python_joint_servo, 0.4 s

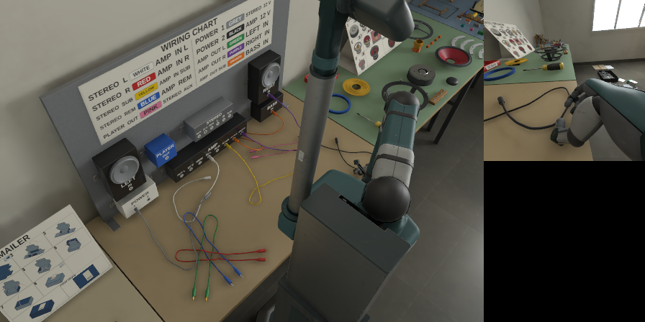R joints -26 81 110 -66 59, 497 250 9, 21 67 -71, 95 -30 0, 16, tips 17 25 106, 18 69 107, 7 43 74. Torso joints 803. Base. Camera -596 -162 1326, 44 46 -77, 72 -70 0
arm.servo_j([-0.447, 1.415, 1.912, -1.153, 1.031])
arm.gripper.move(0.016)
arm.move_thumb(0.017, 0.025, 0.106)
arm.move_index(0.018, 0.069, 0.107)
arm.move_middle(0.007, 0.043, 0.074)
torso.move(0.803)
base.move(0.000, 0.000, 0.000)

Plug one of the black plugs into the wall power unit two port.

arm.servo_j([-0.446, 1.292, 2.021, -1.140, 1.031])
arm.move_thumb(0.017, 0.026, 0.107)
arm.move_index(0.017, 0.069, 0.107)
